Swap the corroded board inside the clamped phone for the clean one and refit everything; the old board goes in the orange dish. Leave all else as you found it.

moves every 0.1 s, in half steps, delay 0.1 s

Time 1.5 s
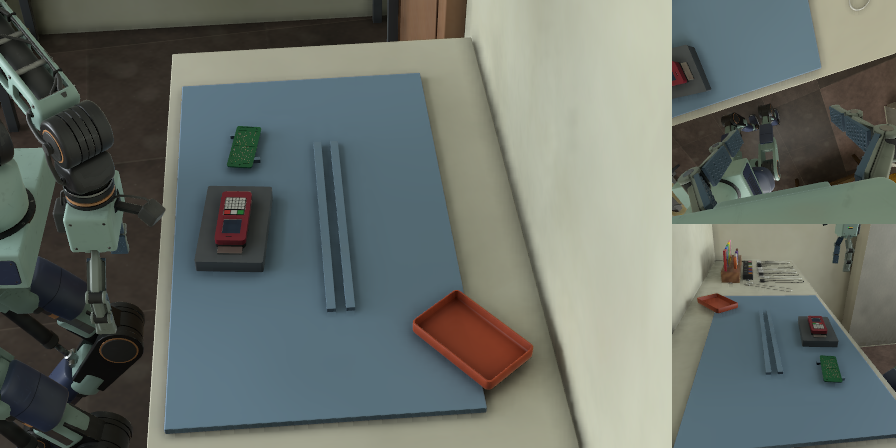C544 R414783517500600500500500400138e359692582

hold
R506502511500496500500
R513504528500488500500
R526506548500476500500
R535508566500462500460
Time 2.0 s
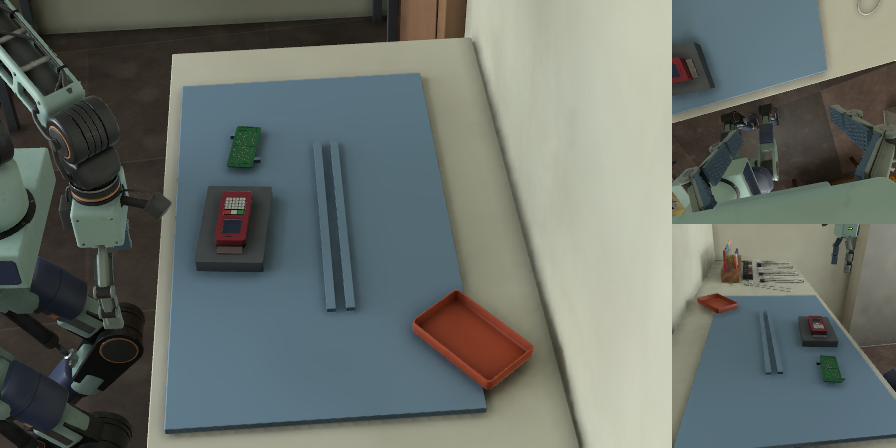C544 R416784520500600500506500400138e358692583

R541510581500452500460
R543512587500448500460
R546514588502446499460
R546514588502446499460
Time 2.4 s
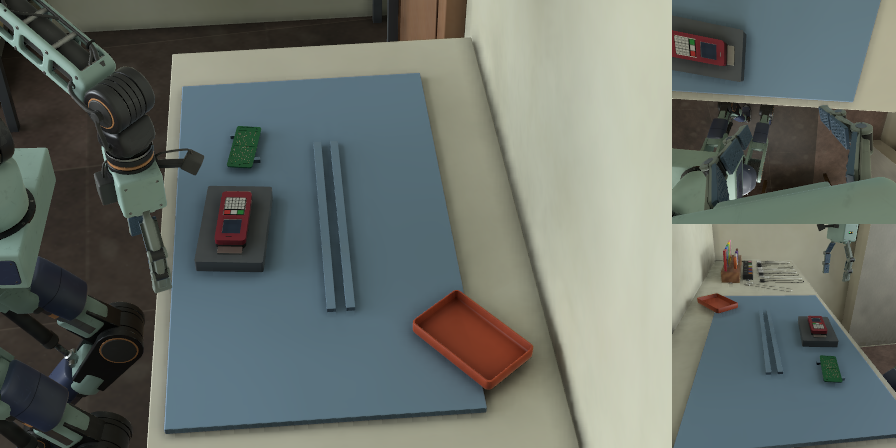C544 R425786538500600499542499409106e357692587

R547514589500448500463
R546516591500448500500
R547520589503446500500
R545522586503446500500
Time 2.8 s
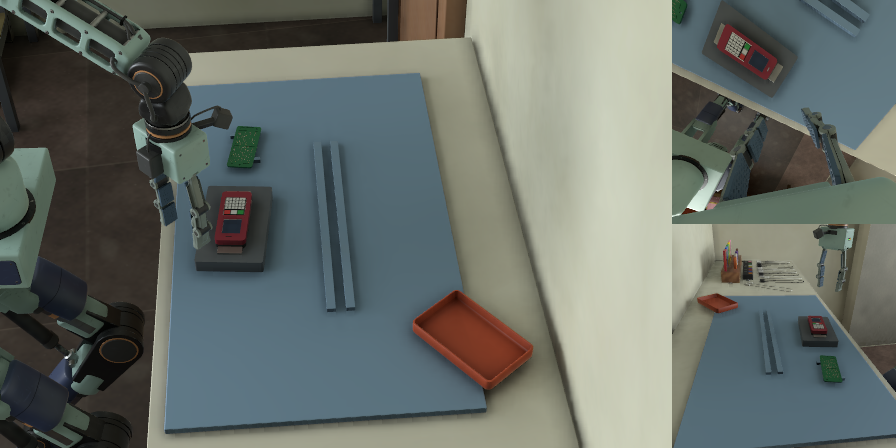C544 R436789558500600499574499433062e358692589

R545526586502446499500
R545530586502446499500
R540536580502448499500
R536540568502452499500
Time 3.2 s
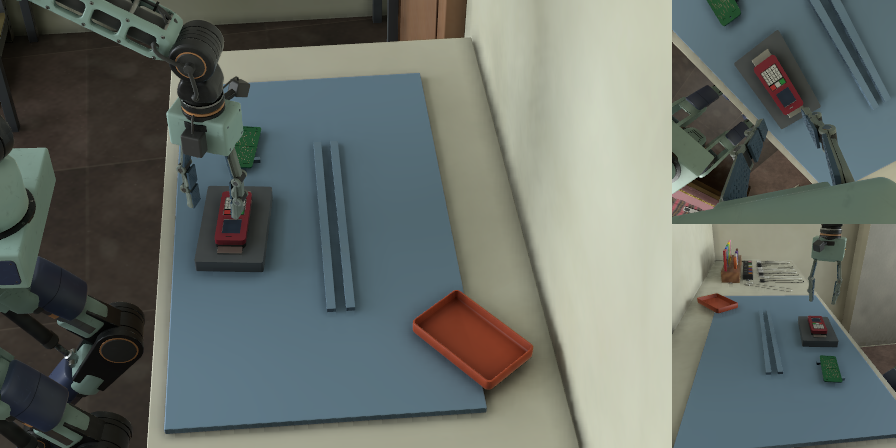C544 R446796576499600500595500469062e364693589

R525540549502462499500
R515536526502476499500
R506526511502486499500
hold
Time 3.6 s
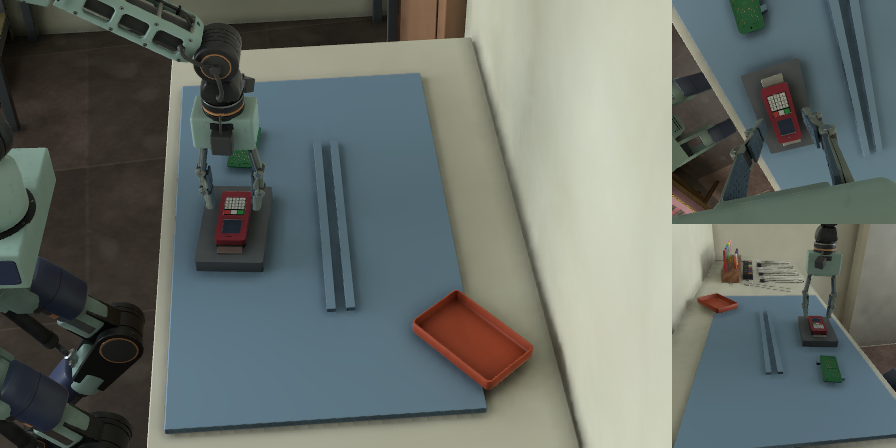C544 R451804585499600500600501493062e372695588

R500502500
hold
hold
R497506500
R496516498
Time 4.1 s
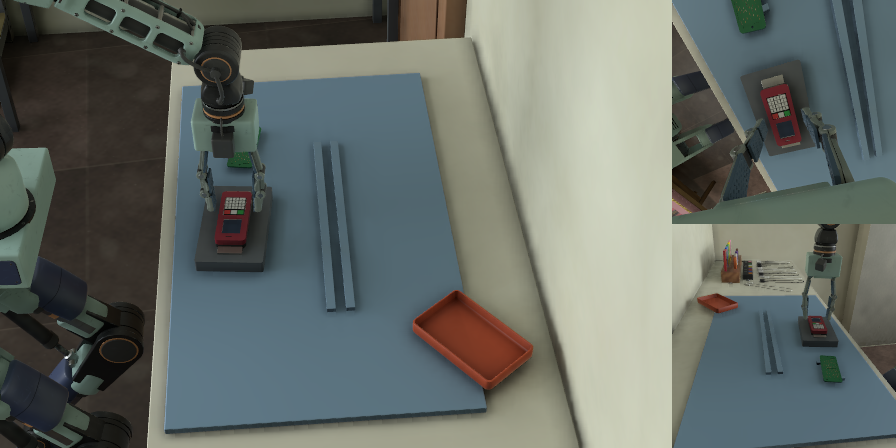C544 R451805586500600500600500494062e372695587

R496522498
R496520498
R496512498
R499508498
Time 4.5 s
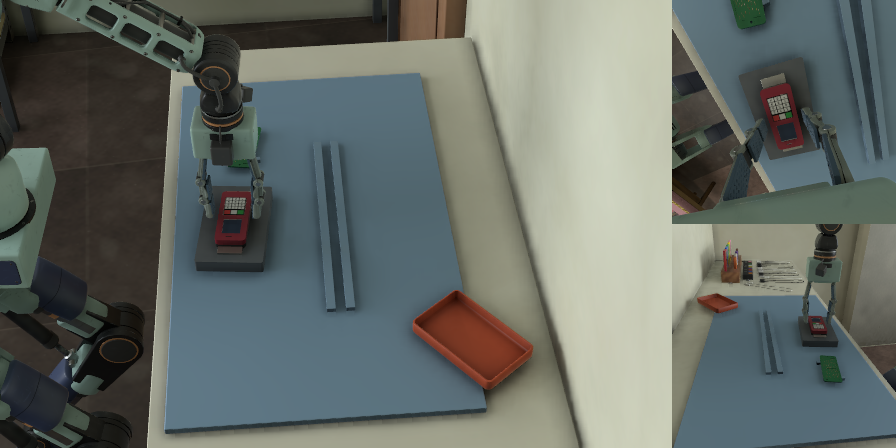C544 R450808585500600501600500494062e374695587

R500508500
R500506500
R500504500
R500504500500500500479
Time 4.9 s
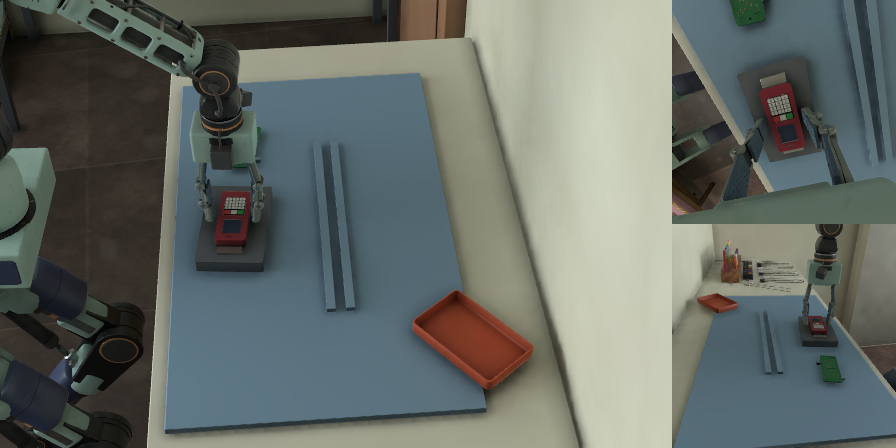C544 R450810585500600500600500494062e374695587

hold
hold
hold
hold
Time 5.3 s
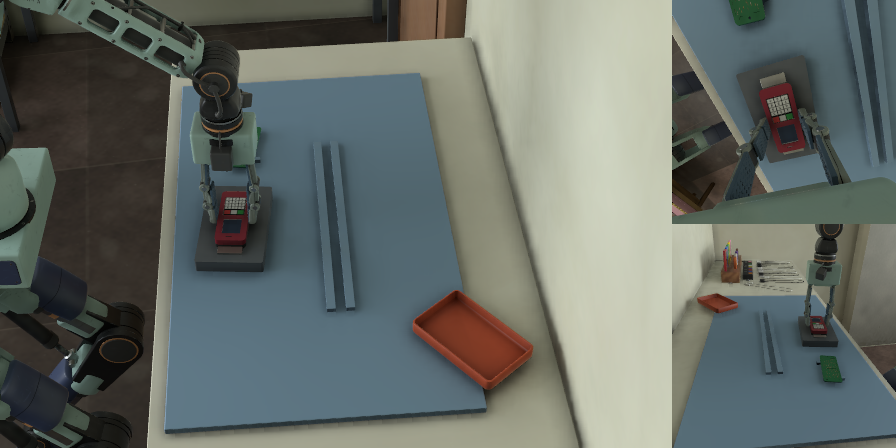C544 R450811585500600500600500494049e374695587

hold
hold
R500500500500500500490
hold
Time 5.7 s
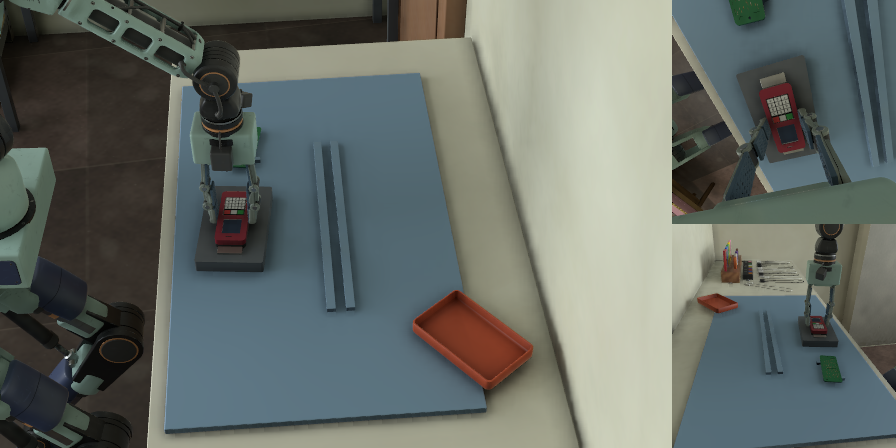C544 R450811585500600500600500494049e374695587

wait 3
R500496500
R500492500
R500488500
R500488500
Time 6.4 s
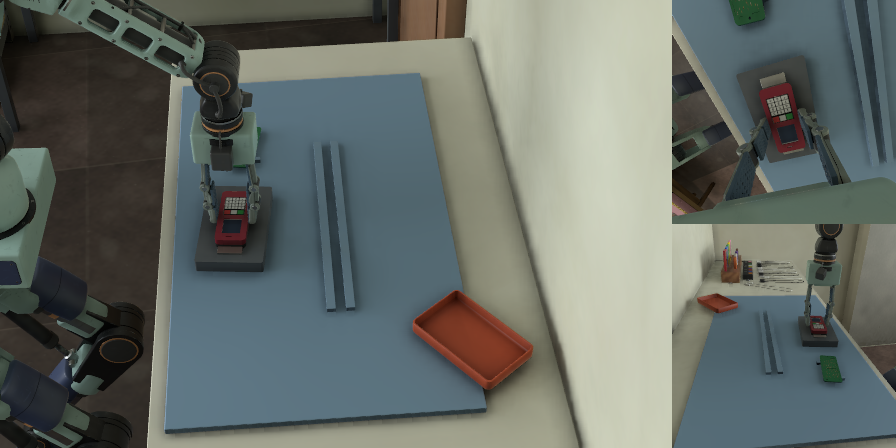C544 R450810585500600500600500494049e374695587

R500490500
R500488500
R500486500
R500486500
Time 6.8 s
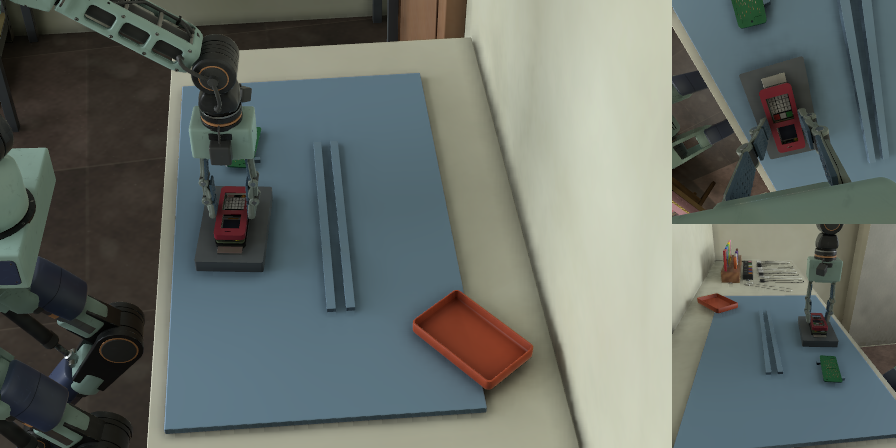C544 R450807585500600500600500494049e373695587

R500486500
R500484500
R500486500
R500488500
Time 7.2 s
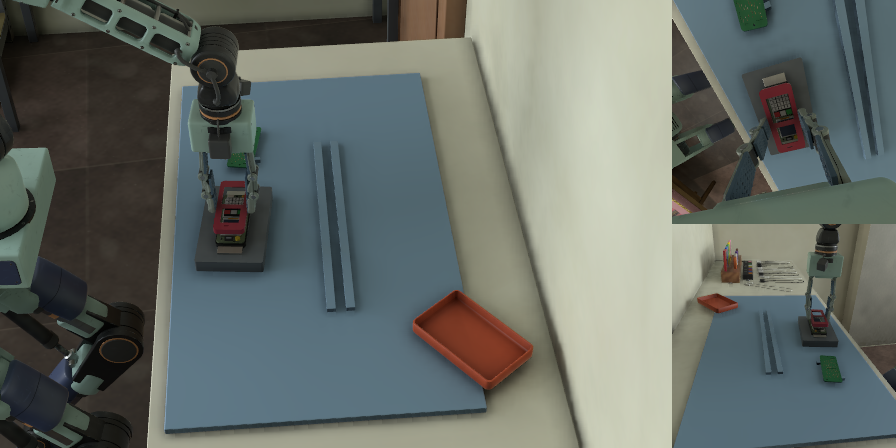C544 R450804585500600500600500494049e371694588

hold
hold
hold
R512496513
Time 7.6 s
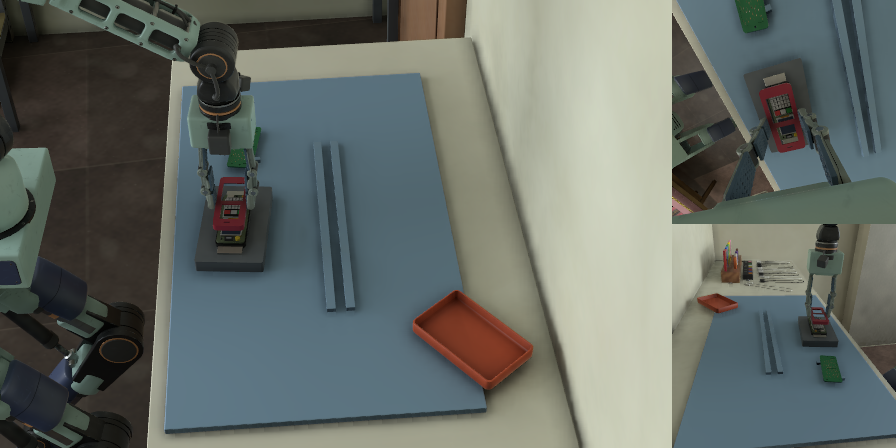C544 R450803585500600500600500494049e371694588

R528494527500498500500
R544496542500496500500
R555500553500496500500
R565502563500496500500
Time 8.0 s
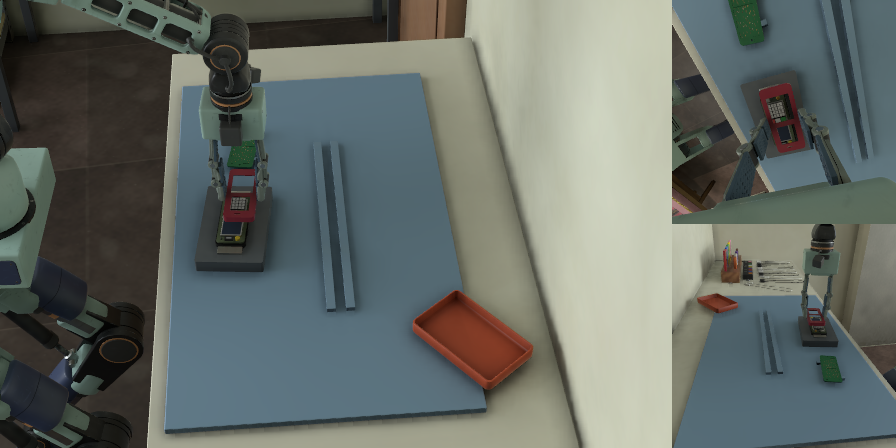C544 R455802590500600500600500496049e375696588

R569506568500494500500
R570508570500494497500
R570512570500496497500
R569518568500496497500
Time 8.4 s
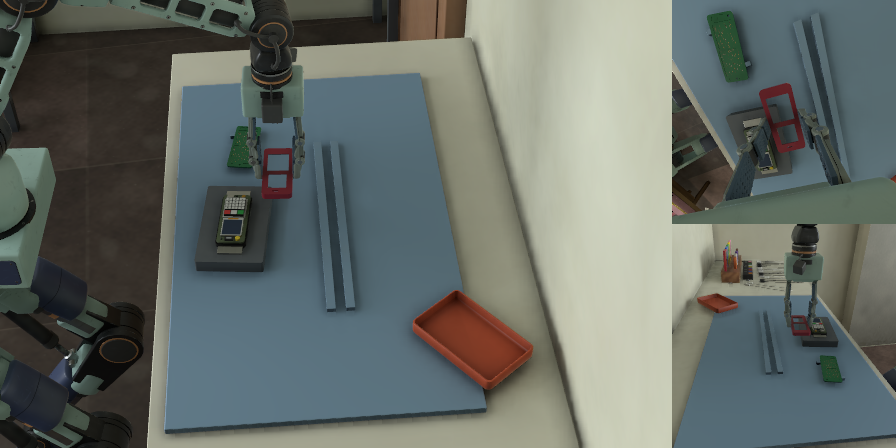C544 R470803605499600500600501499049e390702589

R568526564502494499500
R558532557502494499500
R549538548
R530536530500498497500
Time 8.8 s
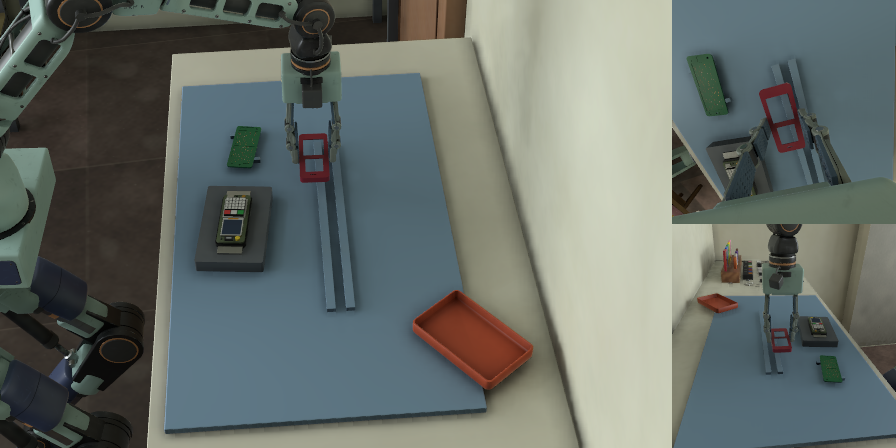C544 R484808618499600500600501503049e405712594

R515530514500498497500
R505520504
R500514500
R499508498
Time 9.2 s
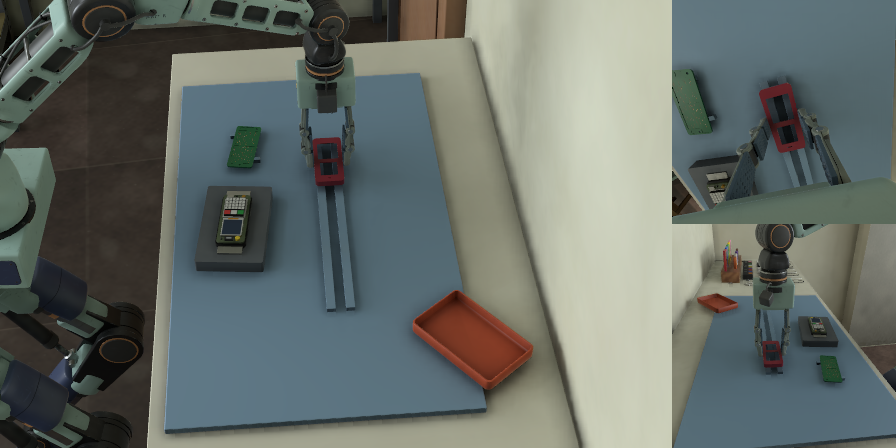C544 R489815623500600500600500505049e410716596

R500506500
hold
R500502500
R500504500
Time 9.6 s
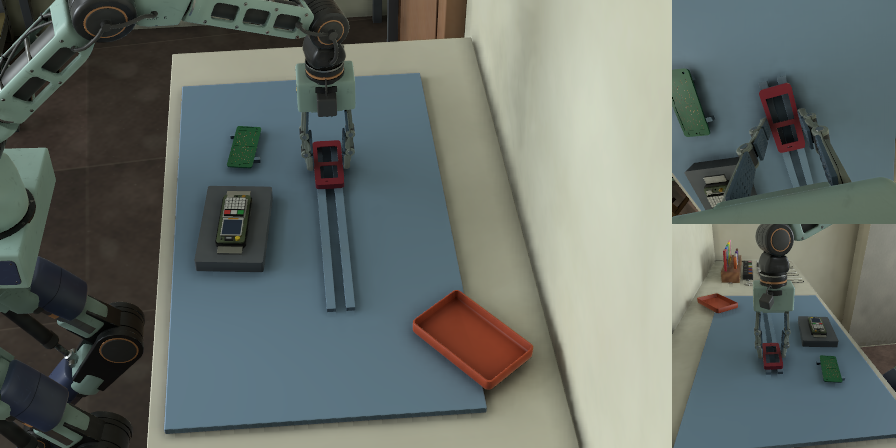C544 R489816623500600500600500505049e410717596

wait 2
R500502500
R500500500500500500510
R500500500500500500509
hold
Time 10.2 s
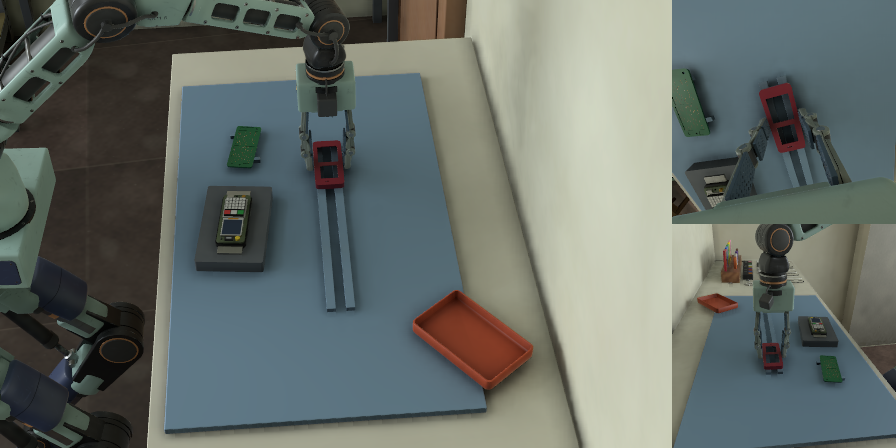C544 R489816623500600500600500505055e410717596

hold
R500498500
R500496500
R500492500
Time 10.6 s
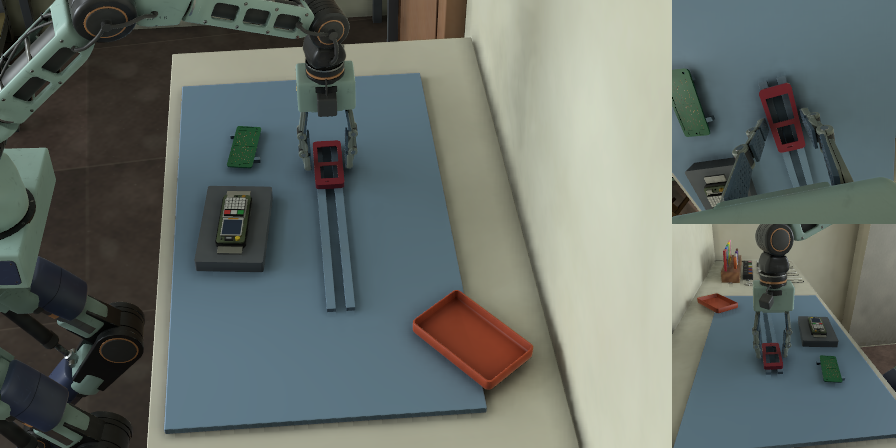C544 R489816623500600500600500505058e410717596

R500484500
R499478498
R490472490498500501500
R479468476496502501500
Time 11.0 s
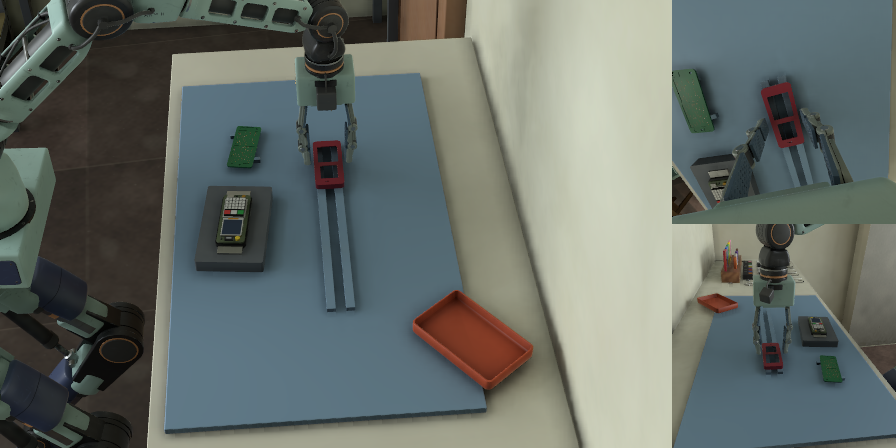C544 R488812622500600500600500505058e409716596

R461468455
R446472438494504499481
R437480427493506500500
R433486425493506500500
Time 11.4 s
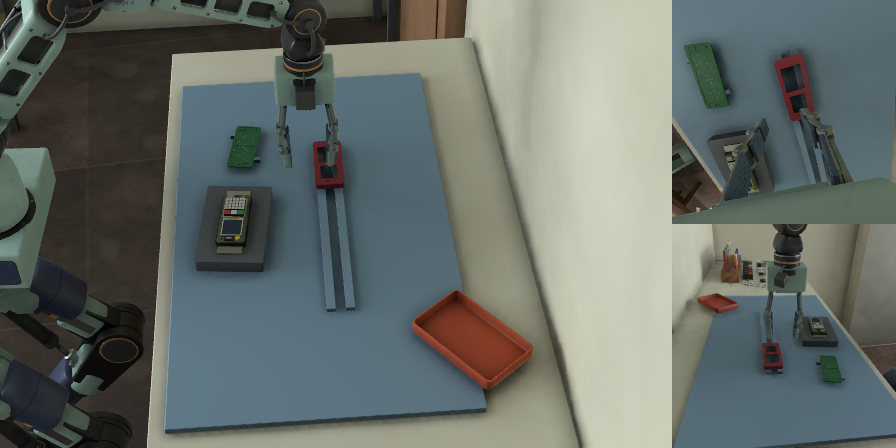C544 R479805612501600496600499502055e400708593

R434492422494504502500
R434494422494504502500
R434500422494506502500
R433502425493506500500
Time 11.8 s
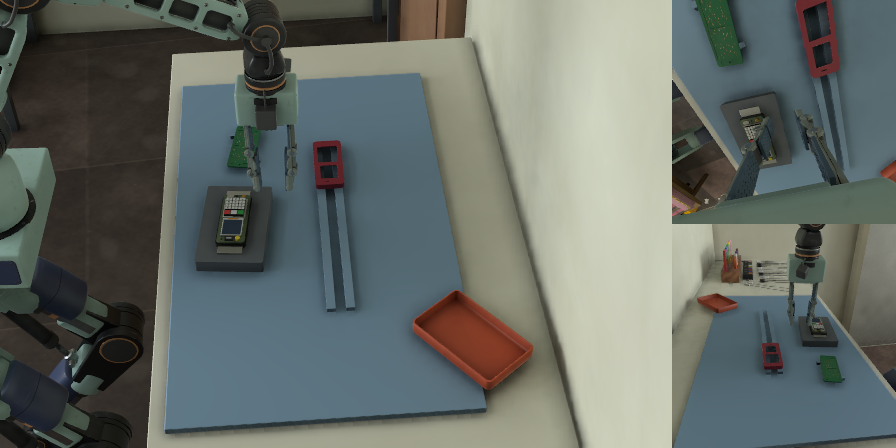C544 R464804595501600492600499498039e386700590

R438506431491504502500
R446508438492504503500
R459512453494504502500
R476514471
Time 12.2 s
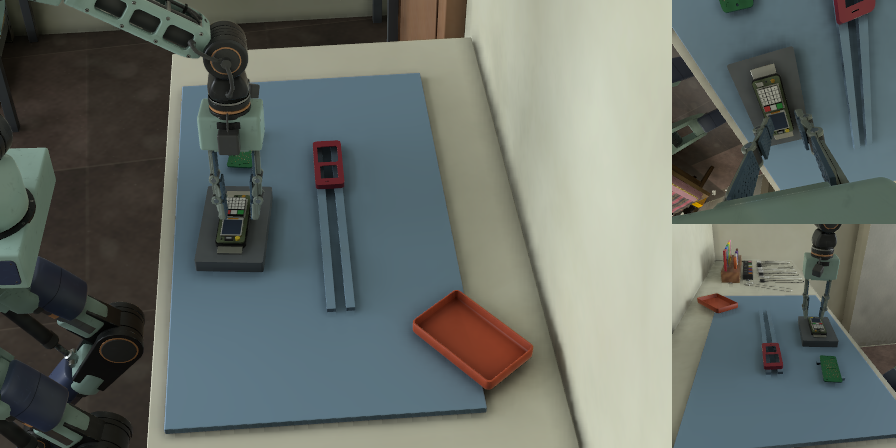C544 R451805581500599487600500495039e375695589

R490510487498502501500
hold
hold
R498500501
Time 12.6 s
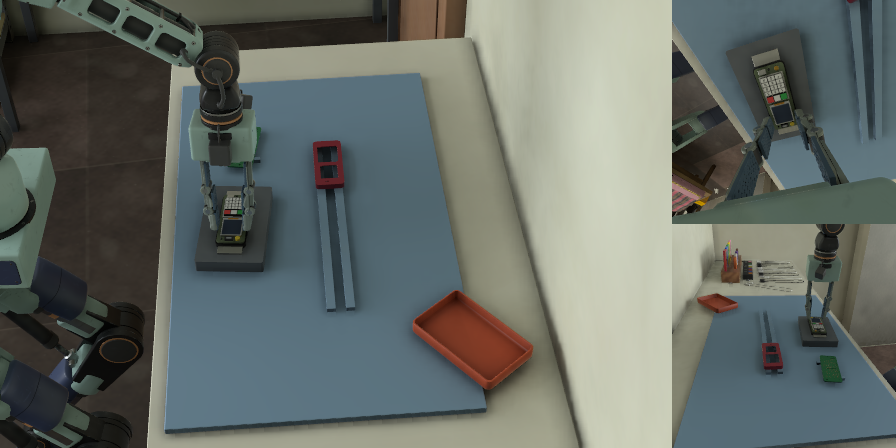C544 R449807578499599486600500494039e373695589

hold
R500504500
R500508500
R500510500
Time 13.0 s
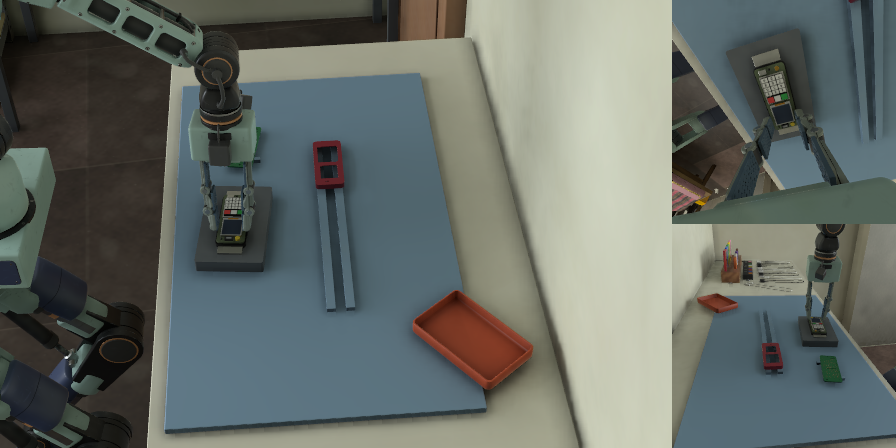C544 R449808578499599486600500494039e373695589

R500508500
R500506500
R500504500
R500504500
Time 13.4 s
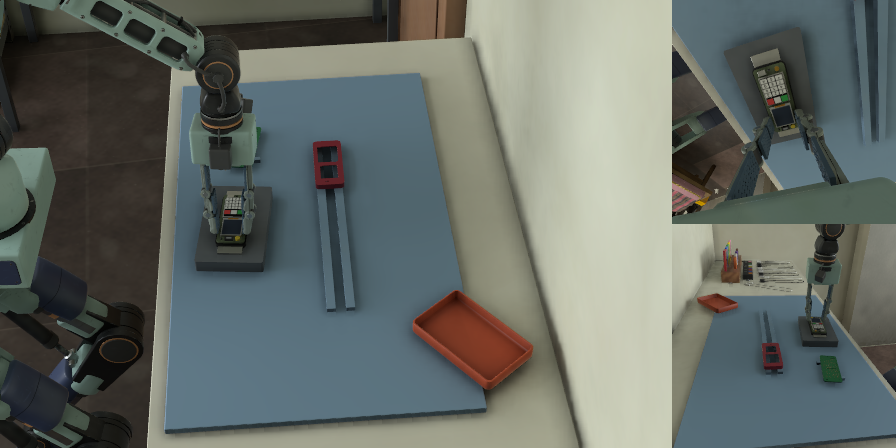C544 R449809578499599486600500494039e374695588

hold
hold
R500500500500500500490
R500500500500500500493
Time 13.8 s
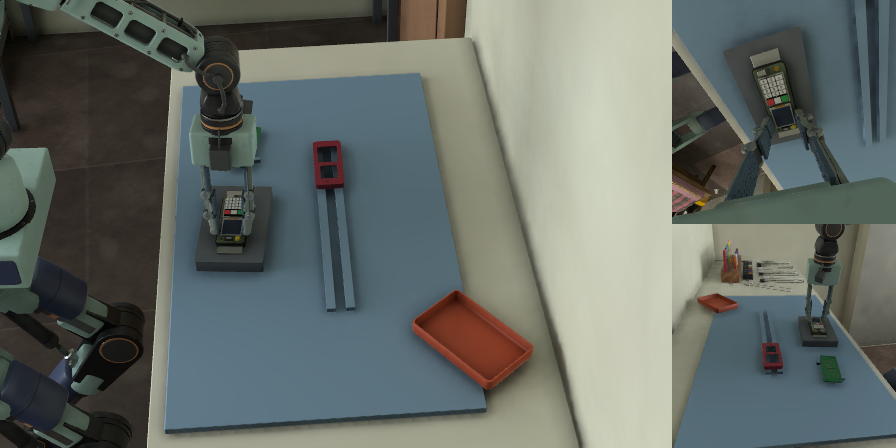C544 R449810578499599486600500494039e374695588

hold
R500502500500500500497
hold
hold
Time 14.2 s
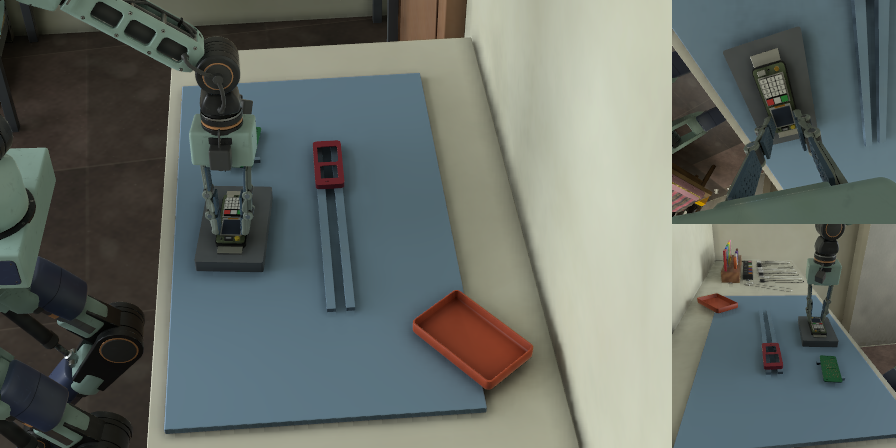C544 R449810578499599486600500494033e374695588

hold
hold
R500498500
hold
R500496500
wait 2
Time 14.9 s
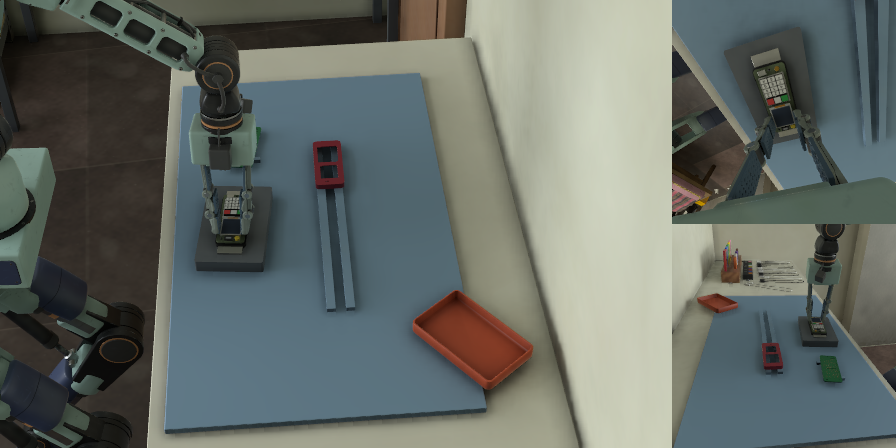C544 R449809578499599486600500494033e374695588

R500498500
hold
R500496500
hold
hold
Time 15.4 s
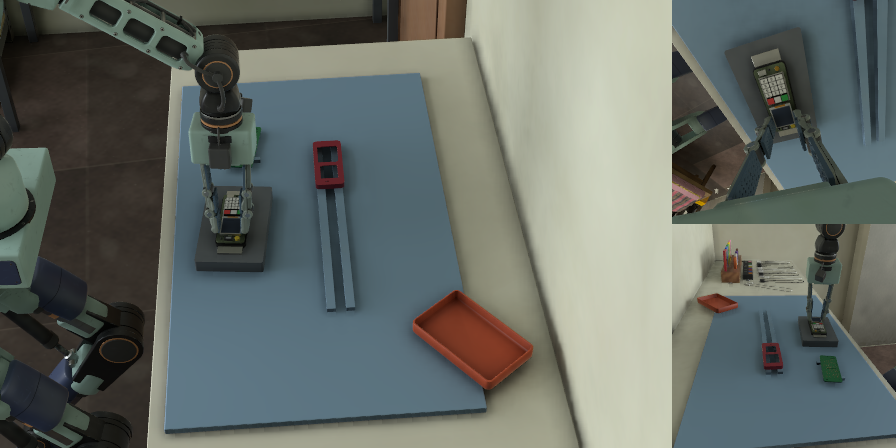C544 R449809578499599486600500494033e374695589

hold
R500498500
R500494500
R500490500
R502488499
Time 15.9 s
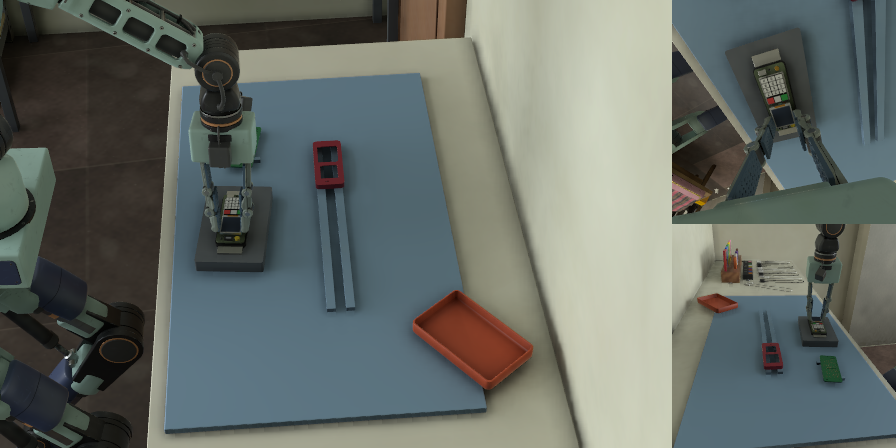C544 R449808578499599486600500494033e374695589

R511488492500498500500
R527488482
R546490468500496500500
R561492459500496500500
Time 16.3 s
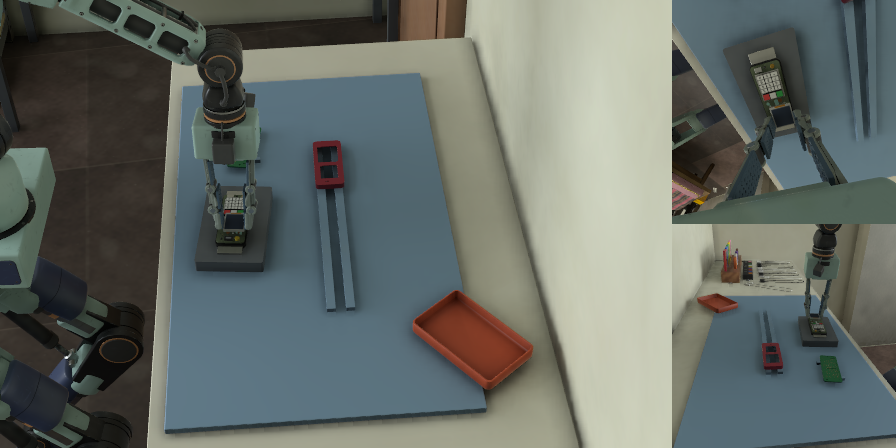C544 R452805576499599486600500495033e375695588

R573496450500496500500
R577500447500494500500
R579506445499494498500e562538463
R580510447499496498500
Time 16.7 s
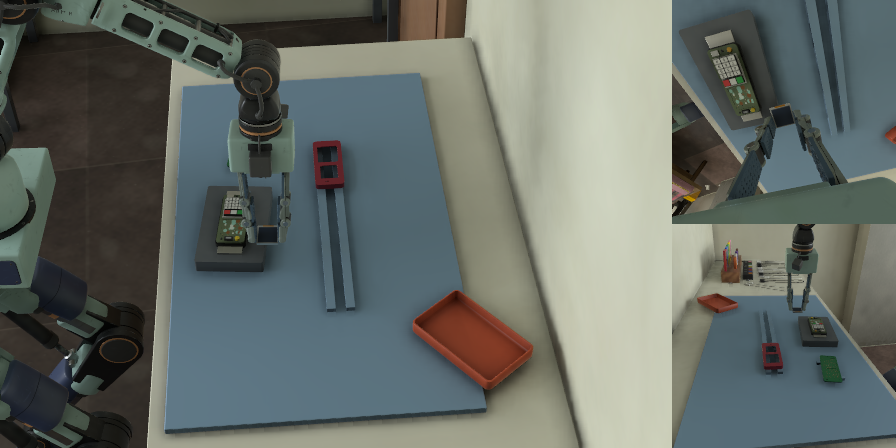C544 R467804566499599487600501498033e387701582

R579514448499496498500
R576518448499494498500
R567524452499494498500
R554530462500496497500
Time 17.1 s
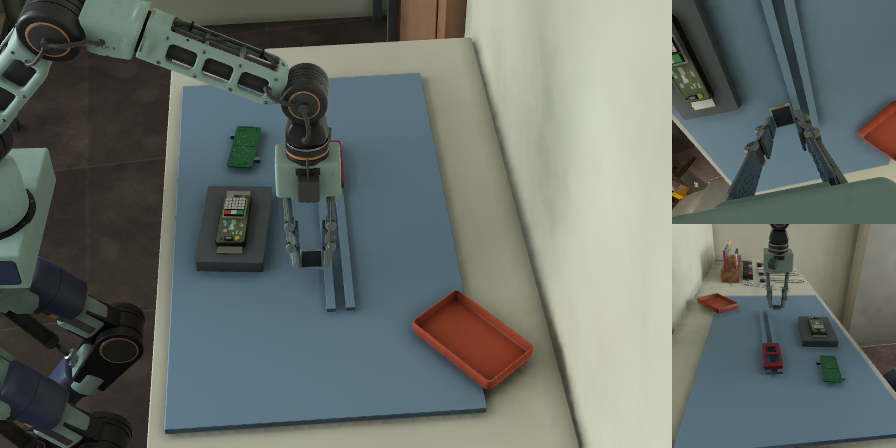C544 R484807554499599486600501502033e401712575

R538532477500496497500
R519528488
R508520497
R502512499
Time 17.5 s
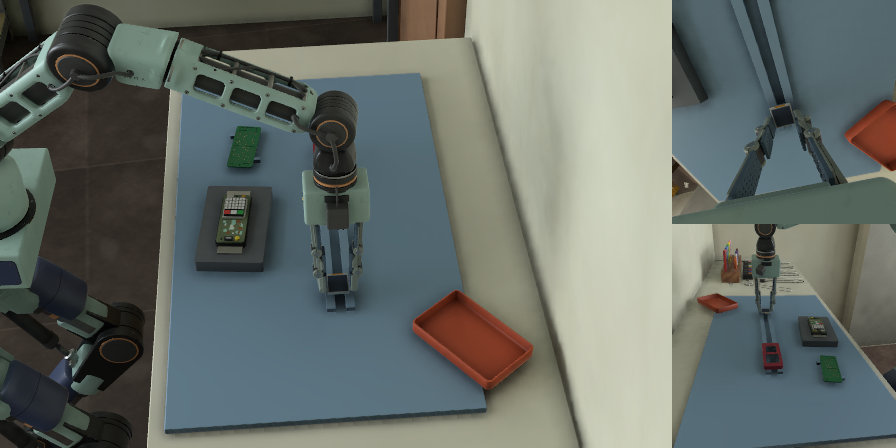C544 R492814548500599487600501505033e409720571

R500508500
R500506500
hold
R498504501
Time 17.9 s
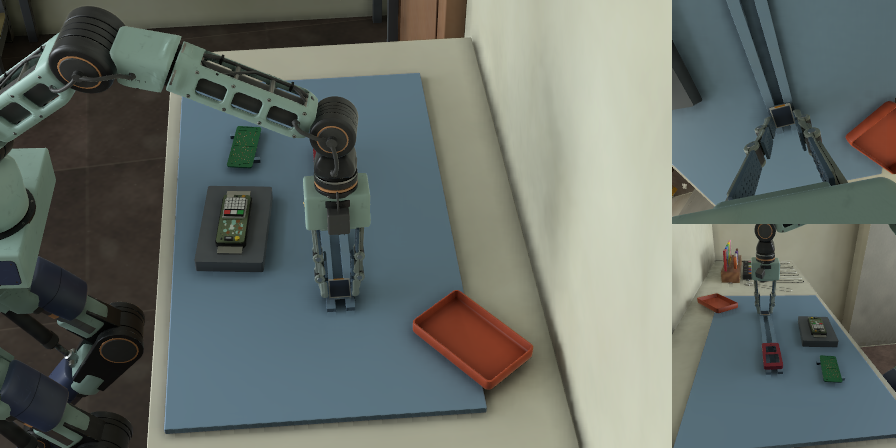C544 R492816548501599486600500505033e409720571

hold
hold
R500502500
R500500500500500500508
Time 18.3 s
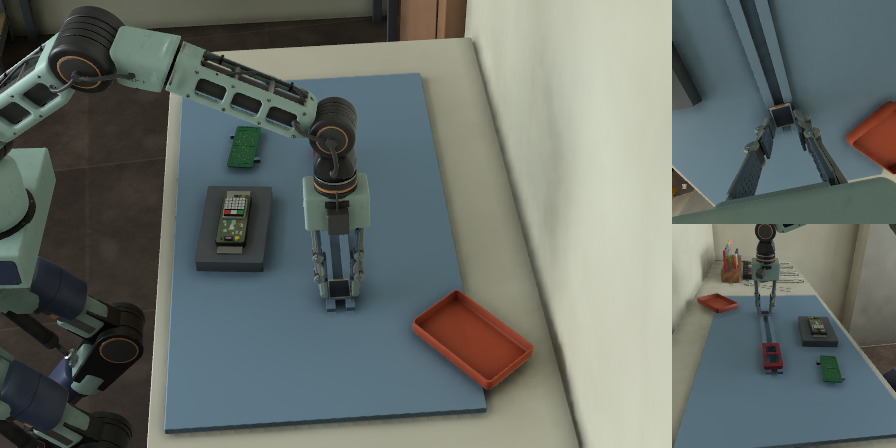C544 R492816548501599486600500505033e409720571

hold
hold
hold
hold
R501496502
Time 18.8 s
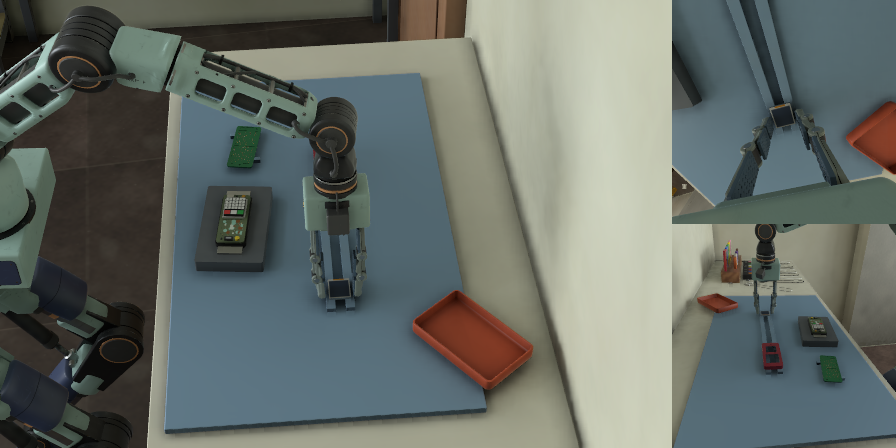C544 R492816548501599486600500505041e409720571

R501492502
R500486500
R498480501
R490472510498500501500
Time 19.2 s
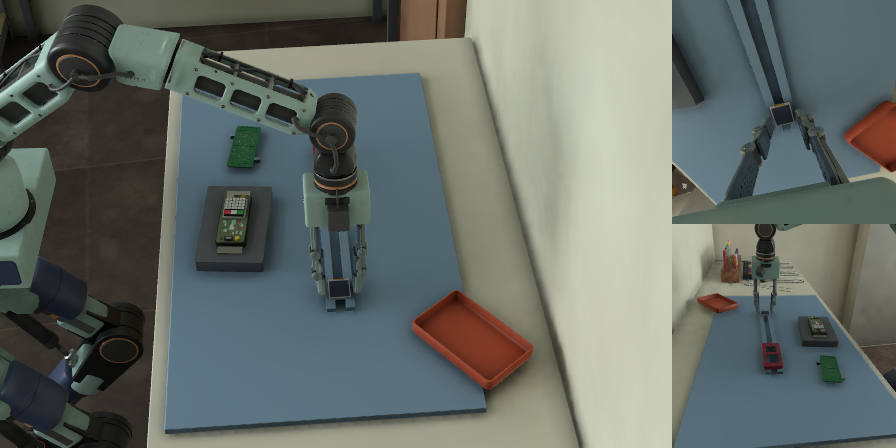C544 R492814548501599486600500505041e409720571

R478466521497502500500
R457466540494504499500
R441470555494504499500
R433478568493504500500
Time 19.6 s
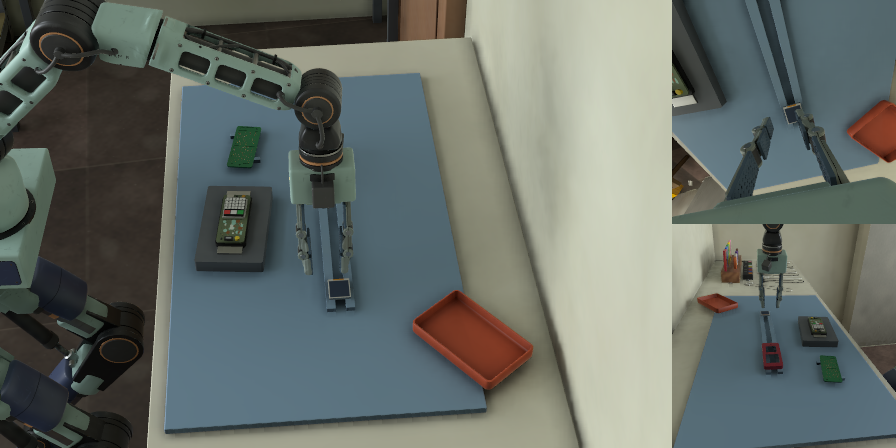C544 R486807555501599483600499503041e403713575

R429484571494506502500
R426490571494506502500
R426494571494504502500
R426498571494504502500
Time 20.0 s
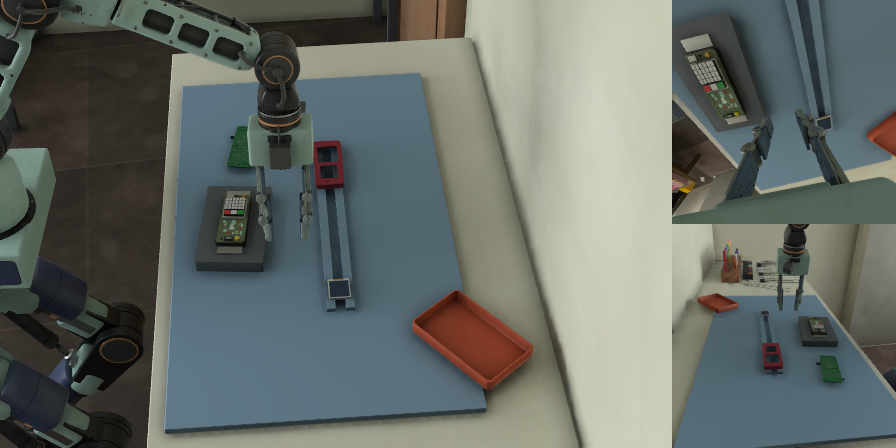C544 R470804570501598478600499499041e390703584

R426502571496506501500
R432506566496506501500
R441510557495506504500
R457514543495504504500
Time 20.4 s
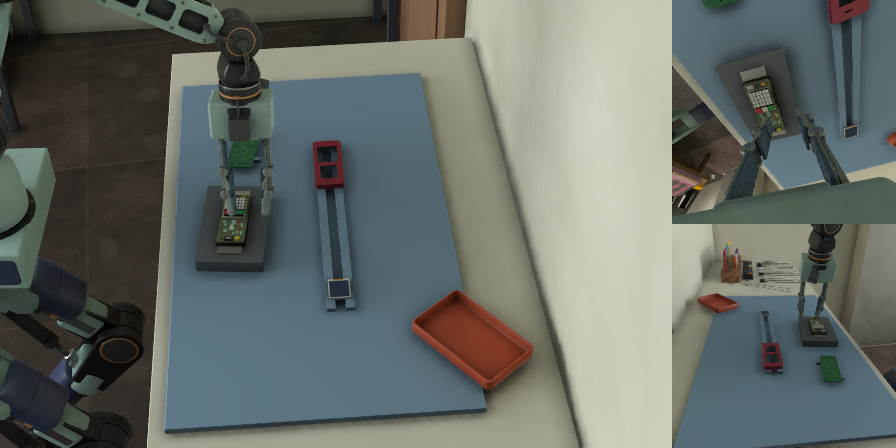C544 R455804585500597474600499496041e379697591

R473514528
R488508511
R495504504
hold
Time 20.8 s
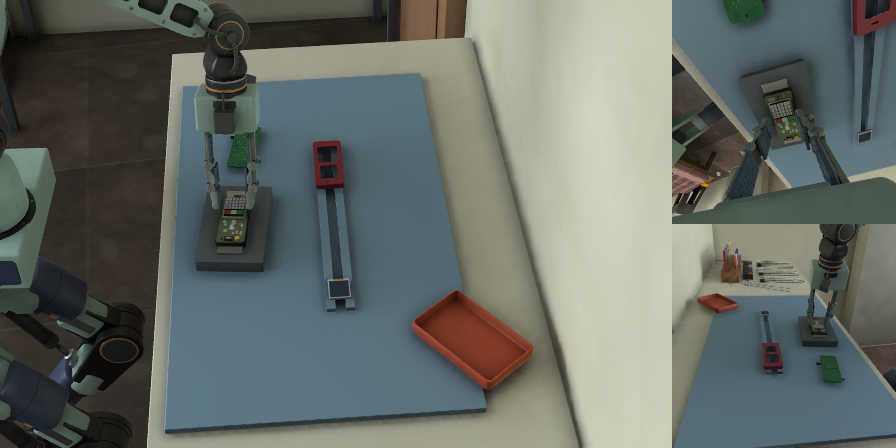C544 R450807590499596472600500494041e376696594

hold
R503504500
R503510500
R501510502
R500508500
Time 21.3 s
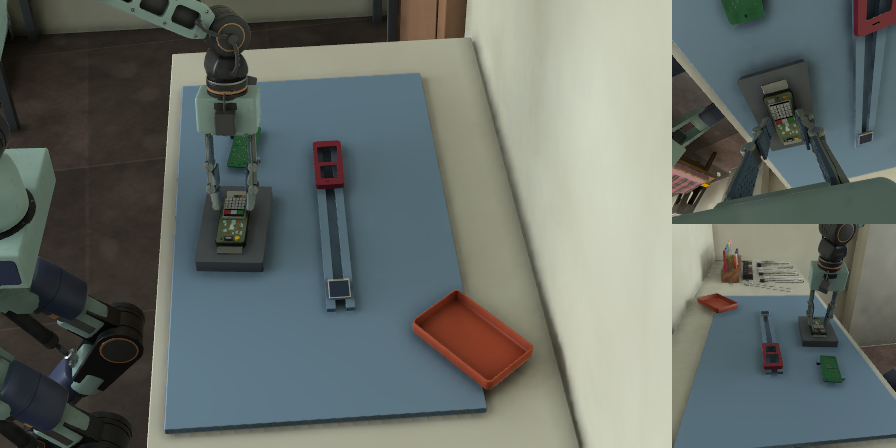C544 R450808590498596472600500494041e377696594

R500506500
hold
R500502500
R500502500
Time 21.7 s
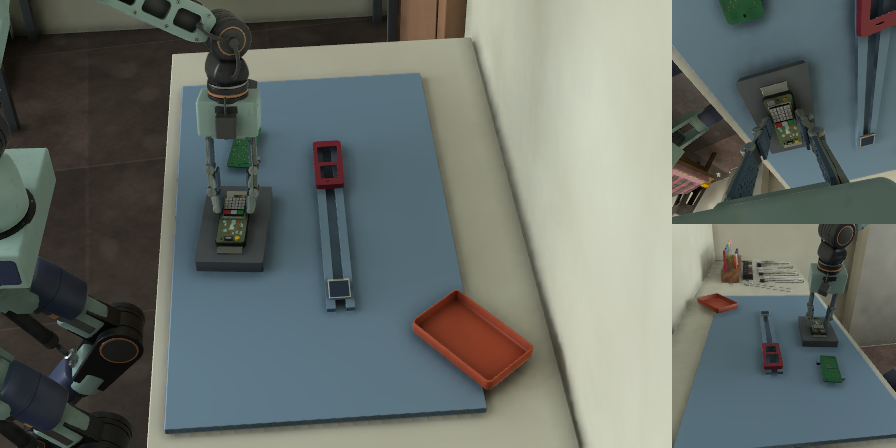C544 R450809590498596472600500494041e378696594

hold
hold
hold
R500500500500502500494
hold
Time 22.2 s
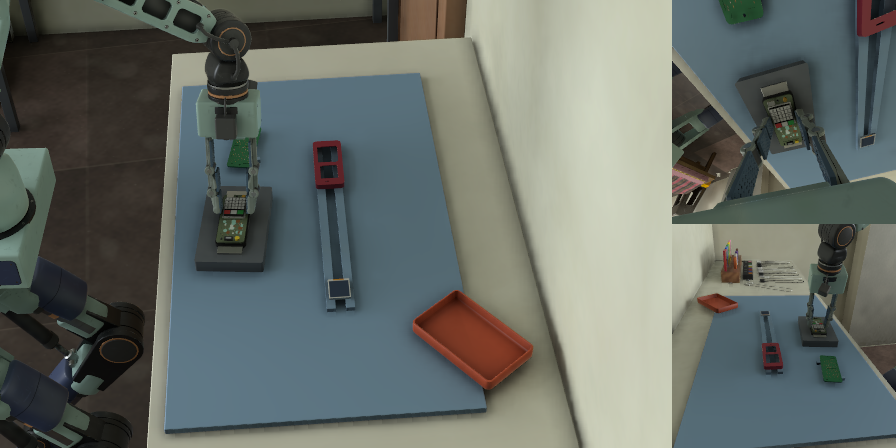C544 R450809590498596472600500494041e378696594

hold
R500500500500500500497
hold
hold
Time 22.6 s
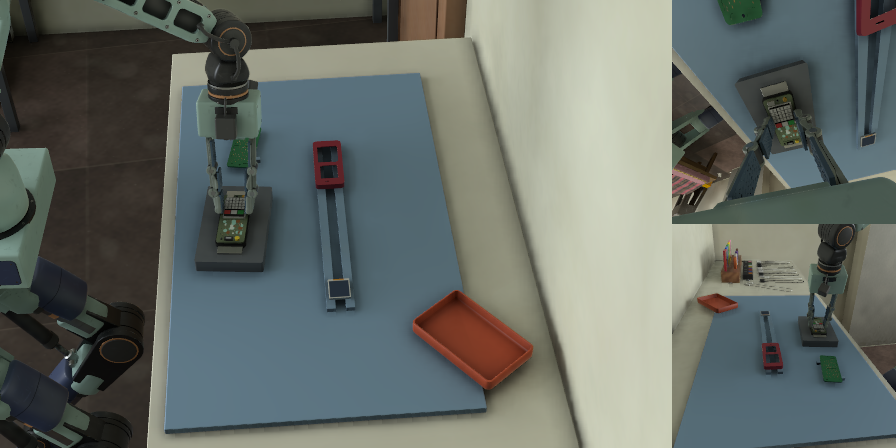C544 R450809590498596472600500494036e378696594

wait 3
R500498500
hold
hold
R500498500
hold
R500498500
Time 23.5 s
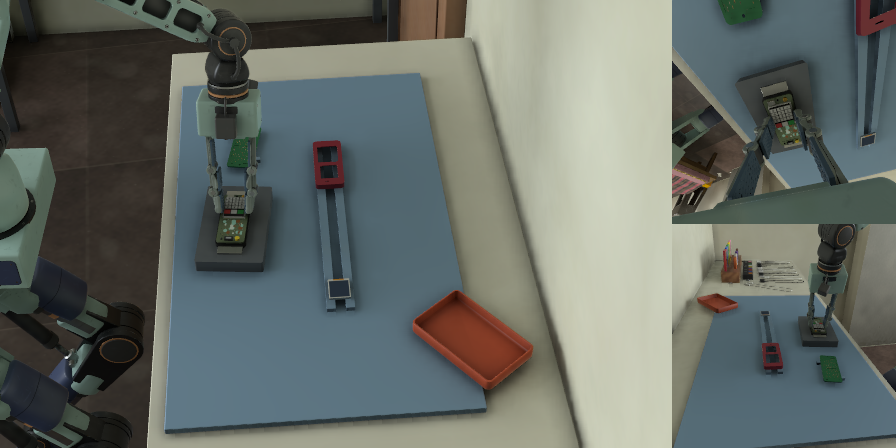C544 R450809590498596472600500494036e378696594

R500498500
hold
R500498500
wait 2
R500496500
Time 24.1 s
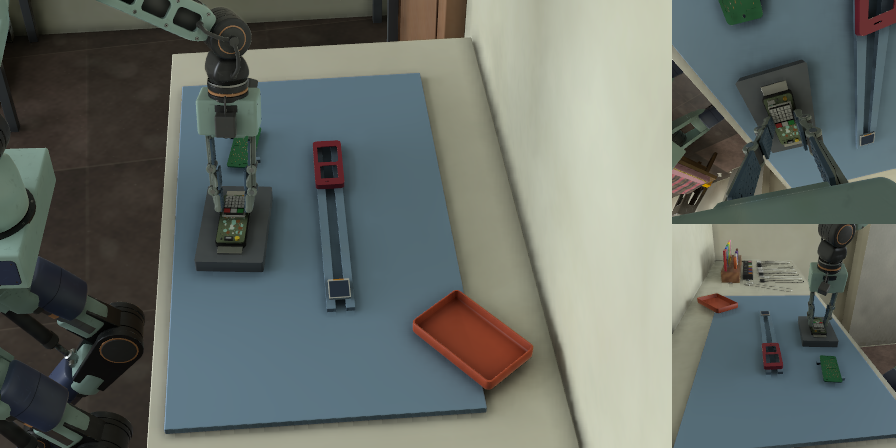C544 R450809590498596472600500494036e378696594

R500494500
R500490500
R503490500
R515486504500498500500
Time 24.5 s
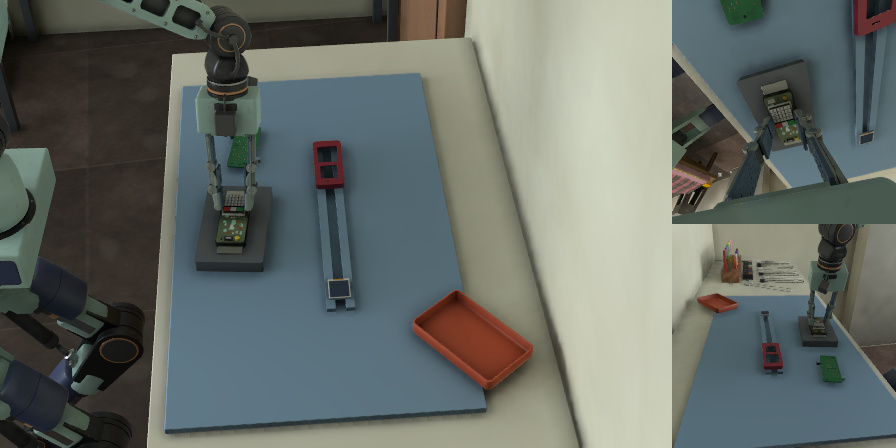C544 R450807590498596472600500494036e377696594

R529484506500496500500
R552486509500496500500
R572490513500496500500
R585498516500494500500
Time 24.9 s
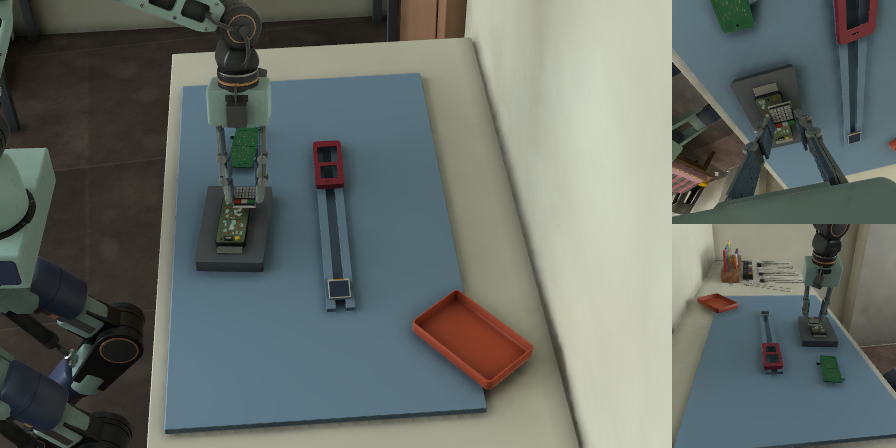C544 R456804591499596473600500496036e381697594

R590504517500494500500
R590514517500494500500
R590522517499494498500
R579530515500494497500
